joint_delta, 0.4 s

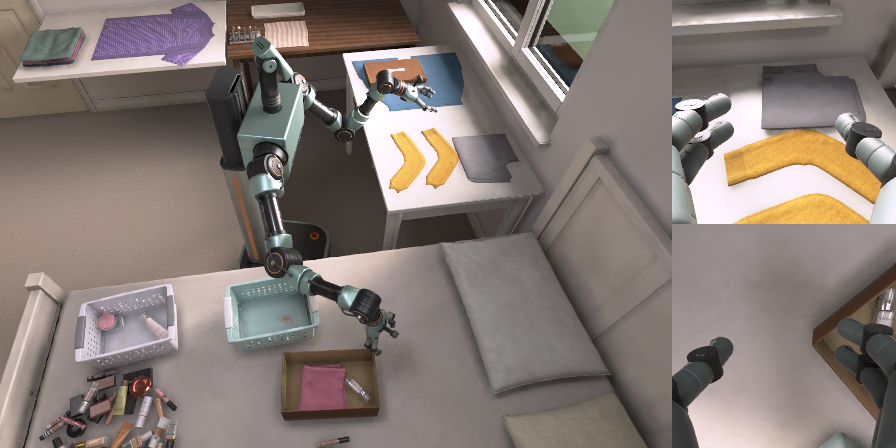R joints 31 60 64 58 -90 97, 527 -654 829, 30 2 -95, -47 -87 -17, 79, tips 0 -49 145, 12 48 146, -12 48 147. L joints 36 11 119 -1 -93 96, 648 318 1037, 87 19 -45, 18 -98 -7, 80, tips 0 49 145, 12 -48 146, -12 -48 147. Torso joints 559. Base. Camera 446 -1200 2131, -8 60 -80, 99 13 0

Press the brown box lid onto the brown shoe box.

R561409514494466451501t500501500i500500500m500500500 L478485517490474538501t500500500i500500500m500500500 B500500500
